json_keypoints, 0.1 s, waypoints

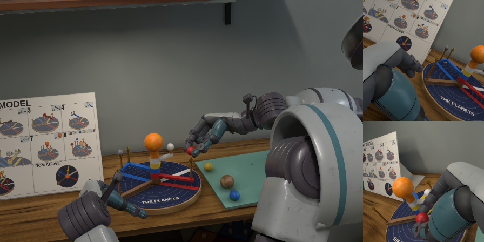R 570 312 152, -26 76 -59, 95 32 0, 8, tips 23 37 153, 23 77 155, 9 55 83. L 418 533 103, 48 -63 -61, -82 -57 -5, 119, tips 21 14 152, 30 -130 154, 6 -130 155. Base. Camera -573 572 757, 90 -18 -40, -20 -98 -2
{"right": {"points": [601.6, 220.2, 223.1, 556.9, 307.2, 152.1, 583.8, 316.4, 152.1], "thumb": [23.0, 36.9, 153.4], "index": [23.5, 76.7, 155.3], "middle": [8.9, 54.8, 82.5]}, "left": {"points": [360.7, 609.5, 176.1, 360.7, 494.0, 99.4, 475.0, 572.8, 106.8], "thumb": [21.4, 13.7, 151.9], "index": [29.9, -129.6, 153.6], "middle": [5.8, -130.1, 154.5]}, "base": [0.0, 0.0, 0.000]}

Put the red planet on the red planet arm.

{"right": {"points": [603.0, 219.9, 222.7, 561.8, 308.1, 151.8, 580.8, 314.6, 151.7], "thumb": [23.9, 41.8, 152.3], "index": [23.7, 72.6, 154.2], "middle": [8.9, 54.8, 84.5]}, "left": {"points": [360.6, 609.2, 175.6, 360.2, 493.5, 99.1, 474.7, 572.2, 105.9], "thumb": [21.3, 13.5, 151.9], "middle": [5.8, -130.3, 154.5]}, "base": [0.0, -0.3, 0.000]}
